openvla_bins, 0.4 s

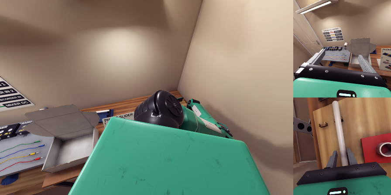R 332 227 913, -31 84 45, -30 -54 79, 33. L -462 271 14, -57 -36 74, 80 -4 60, 110. Base. Head -78 45. Camera 851, 0 -71 -71

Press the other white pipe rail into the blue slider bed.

128 135 136 128 128 128 76 128 128 128 128 128 128 255 128 128 128 128 128
